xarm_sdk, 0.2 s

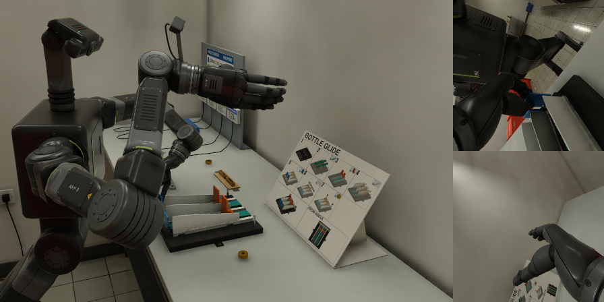R 470 -245 547, 83 54 -11, 54 -84 -8, 96, tips 15 -12 123, 21 106 124, 4 106 125, -13 107 122, -28 104 102. L 237 113 100, 1 -53 -85, 97 22 -13, 0, tips 15 -42 124, 23 -54 125, 6 -54 125, -10 -43 56, -22 -42 51. Base. Camera 275 -1138 721, 13 93 -35, 99 -13 2
right.set_servo_cartesian([470.2, -244.6, 546.6, -142.6, -82.1, -4.6])
right.set_gripper_position(850)
right.move_thumb(15.0, -12.0, 123.1)
right.move_index(21.1, 105.7, 124.2)
right.move_middle(4.0, 106.3, 125.3)
right.move_ring(-12.5, 106.7, 121.6)
right.move_little(-28.2, 104.4, 102.2)
left.set_servo_cartesian([237.2, 113.4, 99.7, -171.4, 31.0, 107.1])
left.set_gripper_position(0)
left.move_thumb(15.3, -41.5, 124.0)
left.move_index(23.3, -53.8, 125.1)
left.move_middle(6.0, -53.9, 125.0)
left.move_ring(-9.9, -42.8, 55.6)
left.move_little(-22.0, -41.7, 50.5)
base.move(0.0, 0.0, 0.0)

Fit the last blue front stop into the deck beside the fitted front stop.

right.set_servo_cartesian([470.2, -244.4, 546.7, -142.8, -82.2, -4.4])
left.set_servo_cartesian([237.0, 113.7, 94.2, -171.2, 32.0, 106.7])
left.move_thumb(22.0, -82.4, 99.0)
left.move_index(18.8, -33.6, 114.7)
left.move_middle(4.6, -34.0, 113.0)
left.move_ring(-10.1, -43.1, 55.4)
left.move_little(-21.4, -41.3, 50.8)
